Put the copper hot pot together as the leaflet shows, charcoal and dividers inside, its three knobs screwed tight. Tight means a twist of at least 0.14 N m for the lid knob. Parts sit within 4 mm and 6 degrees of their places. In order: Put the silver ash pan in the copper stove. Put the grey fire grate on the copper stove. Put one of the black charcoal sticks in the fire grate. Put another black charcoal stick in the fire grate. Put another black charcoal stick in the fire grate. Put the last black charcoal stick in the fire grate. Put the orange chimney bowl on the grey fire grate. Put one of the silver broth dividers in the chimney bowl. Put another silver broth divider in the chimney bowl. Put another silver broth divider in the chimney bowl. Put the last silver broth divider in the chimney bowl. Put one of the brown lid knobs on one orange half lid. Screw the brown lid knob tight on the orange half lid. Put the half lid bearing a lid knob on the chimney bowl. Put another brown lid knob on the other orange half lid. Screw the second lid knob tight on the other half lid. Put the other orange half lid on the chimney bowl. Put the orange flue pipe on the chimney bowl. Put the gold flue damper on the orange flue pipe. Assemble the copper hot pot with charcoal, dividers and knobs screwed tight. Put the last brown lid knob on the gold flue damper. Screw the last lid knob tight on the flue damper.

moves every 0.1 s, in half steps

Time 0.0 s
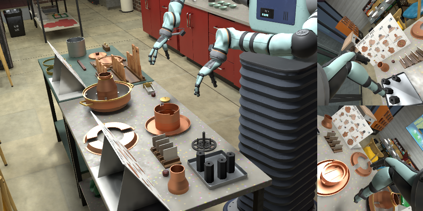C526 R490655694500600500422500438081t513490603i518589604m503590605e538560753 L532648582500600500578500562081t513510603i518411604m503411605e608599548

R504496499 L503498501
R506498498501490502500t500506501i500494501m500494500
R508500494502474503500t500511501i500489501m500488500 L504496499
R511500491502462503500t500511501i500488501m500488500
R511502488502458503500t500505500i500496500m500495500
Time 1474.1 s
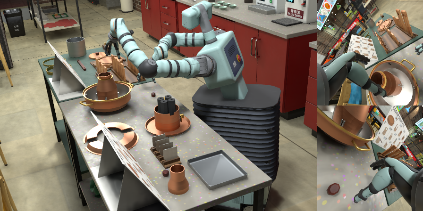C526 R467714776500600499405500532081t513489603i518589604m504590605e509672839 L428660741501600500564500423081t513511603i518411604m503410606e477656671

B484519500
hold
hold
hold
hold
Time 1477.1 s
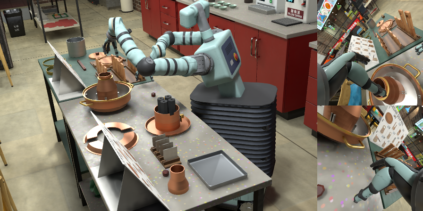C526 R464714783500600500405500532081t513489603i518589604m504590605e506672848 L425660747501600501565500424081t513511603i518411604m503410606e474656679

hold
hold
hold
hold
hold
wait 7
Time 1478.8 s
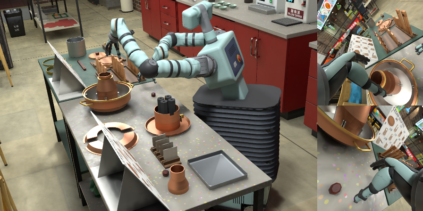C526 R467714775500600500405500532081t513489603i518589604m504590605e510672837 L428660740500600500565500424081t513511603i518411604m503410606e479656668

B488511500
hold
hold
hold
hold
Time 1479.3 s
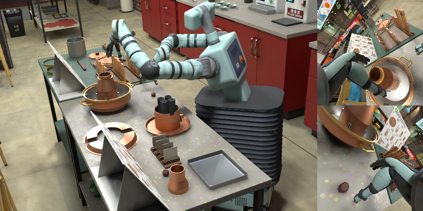C526 R469715770500600499405501532081t513489603i518589604m504590605e512673834 L430660735501600500565499424081t513511603i518411604m503410606e480656666

hold
hold
hold
hold
hold
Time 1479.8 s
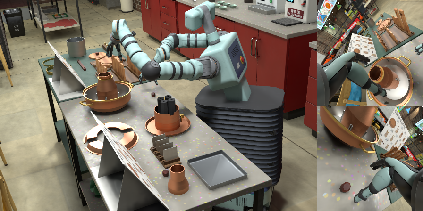C526 R470714769500600500405500532081t513489603i518589604m504590605e512672834 L431660734501600500565500424081t513511603i518411604m503410606e480656665

hold
L504496499
hold
B502499500
B509492500
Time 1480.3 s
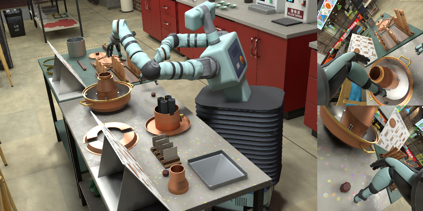C526 R470714769500600500405500532081t513489603i518589604m504590605e512672834 L431660733501600501565500424081t513511603i518411604m503410606e480656665

B520483500
B527477501
B526478500
B518485500
hold
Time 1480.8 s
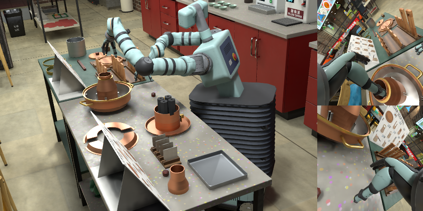C526 R462715784501600499405501532081t513489603i518589604m504590605e505672848 L423661749501600500565499424081t513511603i518411604m503410606e473656679

hold
hold
hold
hold
hold
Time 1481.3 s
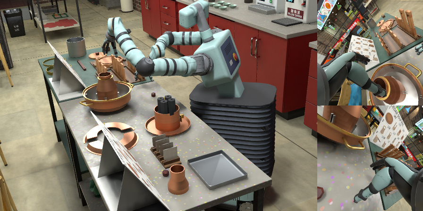C526 R462714783500600500405500532081t513489603i518589604m504590605e505672848 L423660748501600500565500424081t513511603i518411604m503410606e473656679

hold
hold
R504496499
hold
hold
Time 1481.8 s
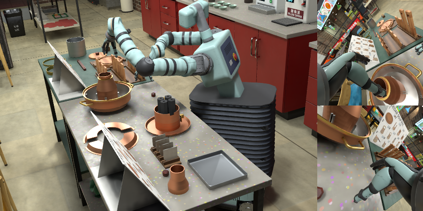C526 R463714783500600500405500532081t513489603i518589604m504590605e505672848 L423660747501600501565500424081t513511603i518411604m503410606e473656679

hold
hold
hold
hold
R503496501
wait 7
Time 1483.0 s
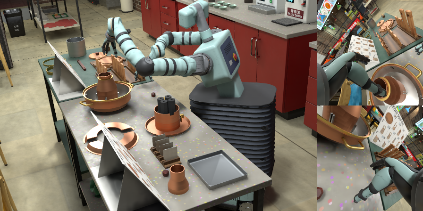C526 R463714783500600500405500532081t513489603i518589604m504590605e505672847 L423660747501600501565500424081t513511603i518411604m503410606e473656679

B499501500
B493506500
B483516499
B475523499
B474524499
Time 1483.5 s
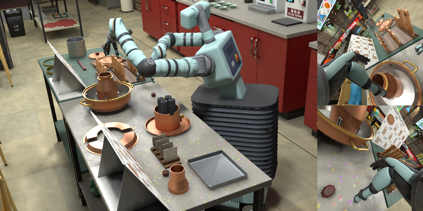C526 R465715778500600499405501532081t513489603i518589604m504590605e509672839 L426660743501600500565499424081t513511603i518411604m503410606e477656671

B481518500
B491508500
hold
hold
hold
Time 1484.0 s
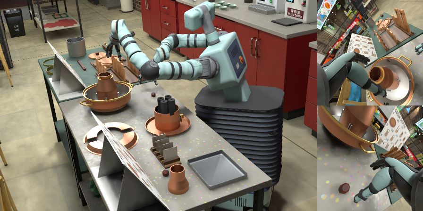C526 R469715770500600499405501532081t513489603i518589604m504590605e512673834 L429661735501600500564499424081t513511603i518411604m503410606e479656666

hold
hold
hold
hold
hold
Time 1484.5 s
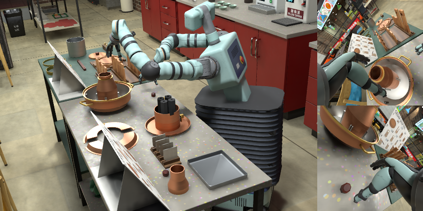C526 R469714768500600500405500532081t513489603i518589604m504590605e512672833 L430660733501600501565500424081t513511603i518411604m503410606e480656665

hold
hold
hold
hold
B502497500
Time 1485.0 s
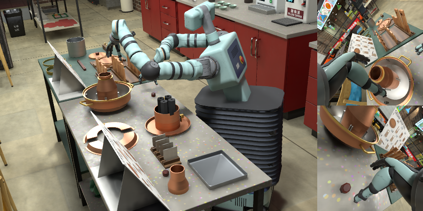C526 R469714768500600500405500532081t513489603i518589604m504590605e512672833 L430660733501600501565500424081t513511603i518411604m503410606e480656665

B511489500
B521479500
B525474500
B522477499
B514486499
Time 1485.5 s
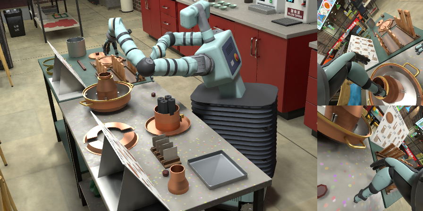C526 R463715784501600499405501532081t513489603i518589604m504590605e507673847 L424661749501600500564499424081t513511603i518411604m503410606e474656679

hold
hold
hold
hold
hold
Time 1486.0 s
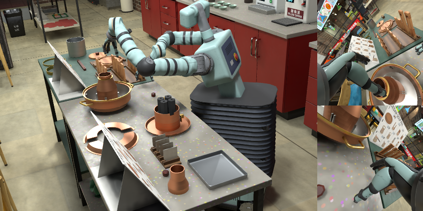C526 R464714783500600500405500532081t513489603i518589604m504590605e506672848 L425660748500600501565500424081t513511603i518411604m503410606e474656680

hold
hold
hold
hold
hold
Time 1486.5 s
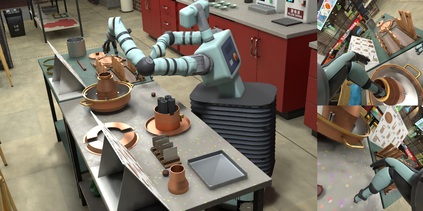C526 R464714783500600500405500532081t513489603i518589604m504590605e506672848 L424660748500600501564500424081t513511603i518411604m503410606e474656680

hold
hold
hold
hold
hold
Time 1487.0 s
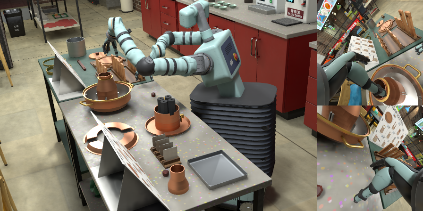C526 R463714783500600500405500532081t513489603i518589604m504590605e506672848 L424660748501600501564500424081t513511603i518411604m503410606e474656680

hold
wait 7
B496504500
B488513501
B479522501
B475525501
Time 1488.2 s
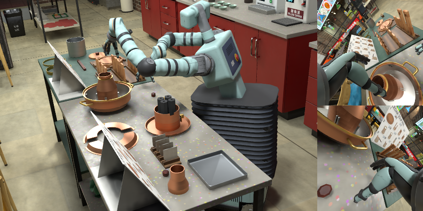C526 R465715780500600499405501532081t513489603i518589604m504590605e508672841 L426660745501600500565499424081t513511603i518411604m503410606e477656672

B479522501
B489512501
hold
hold
hold
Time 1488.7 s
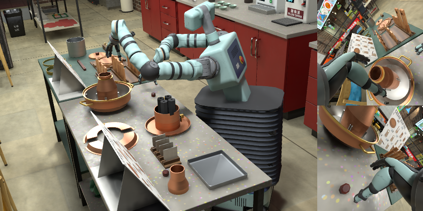C526 R468715770500600499405501532081t513489603i518589604m504590605e511673834 L429661735501600500565499424081t513511603i518411604m503410606e479656666

hold
hold
hold
hold
hold
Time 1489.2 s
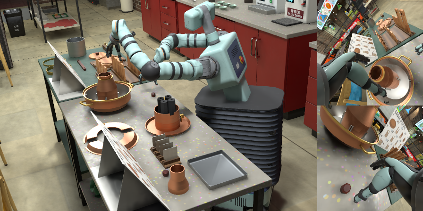C526 R469714768500600500405500532081t513489603i518589604m504590605e511672833 L430660733501600501565500424081t513511603i518411604m503410606e480656665

hold
hold
hold
hold
B501499500
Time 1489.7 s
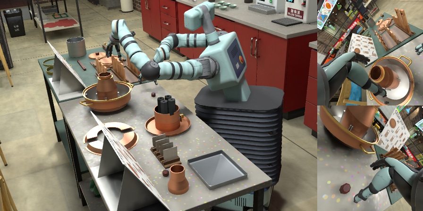C526 R469714768500600500405500532081t513489603i518589604m504590605e511672833 L430660733501600501565500424081t513511603i518411604m503410606e480656665

B509492499
B519482499
B525477499
B524478498
B515486498
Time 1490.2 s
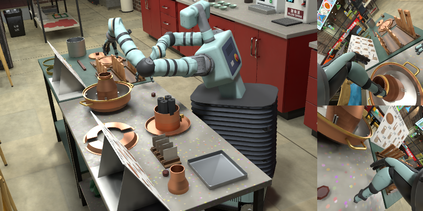C526 R463715782500600499405501532081t513489603i518589604m504590605e506673846 L424660748501600500564499423081t513511603i518411604m503410606e473656678

hold
hold
hold
hold
hold
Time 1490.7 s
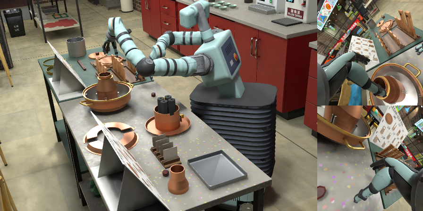C526 R463714782500600500405500532081t513489603i518589604m504590605e506672847 L424660747500600501564500423081t513511603i518411604m503410606e473656679

hold
hold
hold
hold
hold
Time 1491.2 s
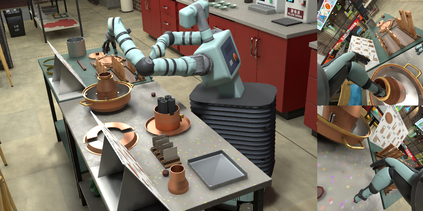C526 R463714782500600500405500532081t513489603i518589604m504590605e506672847 L424660747500600501564500423081t513511603i518411604m503410606e473656679

hold
hold
hold
hold
hold
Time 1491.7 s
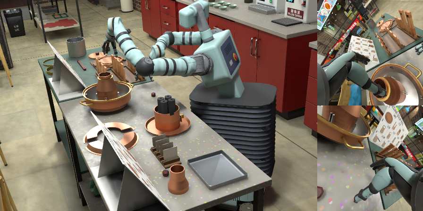C526 R463714783500600500405500532081t513489603i518589604m504590605e506672847 L424660748501600501564500423081t513511603i518411604m503410606e473656679

hold
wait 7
B493505500
B482514501
B474520501
B473521501
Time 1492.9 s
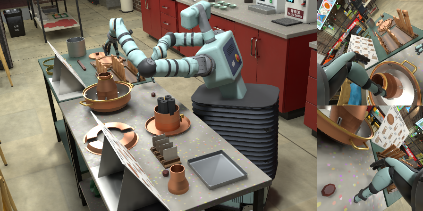C526 R467714775500600500405500532081t513489603i518589604m504590605e510672840 L428660741501600500564500424081t513511603i518411604m503410606e478656671

B479516500
hold
hold
hold
hold
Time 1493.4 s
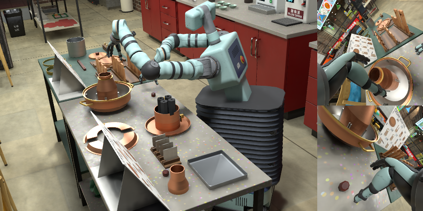C526 R470715771501600499405501532081t513489603i518589604m504590605e513673835 L430661736501600500564499423081t513511603i518411604m503410606e480656666

hold
hold
hold
hold
hold
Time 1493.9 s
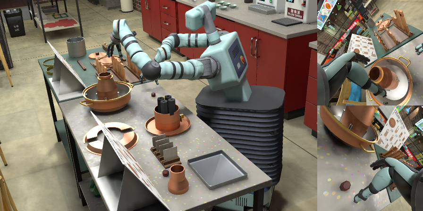C526 R470714769500600500405500532081t513489603i518589604m504590605e513672834 L431660734501600501564500424081t513511603i518411604m503410606e481656666

hold
hold
hold
hold
B504496500
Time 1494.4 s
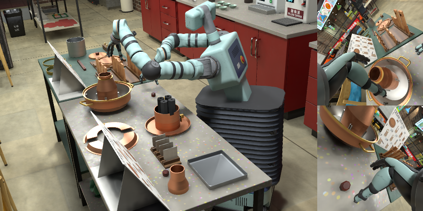C526 R471714769500600500405500532081t513489603i518589604m504590605e513672834 L431660734501600501564500424081t513511603i518411604m503410606e481656666

B513488500
B522480500
B525476500
B520480500
B510490499
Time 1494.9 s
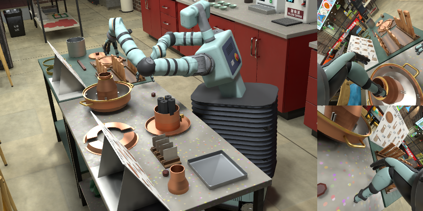C526 R464715784501600499405501532081t513489603i518589604m504590605e507673847 L425661749501600500564499423081t513511603i518411604m503410606e475656679

hold
hold
hold
hold
hold
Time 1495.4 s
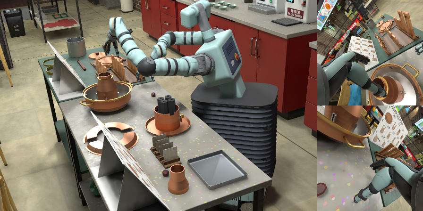C526 R465714783500600500405500532081t513489603i518589604m504590605e507672848 L425660748501600501564500423081t513511603i518411604m503410606e475656679

hold
hold
hold
hold
hold
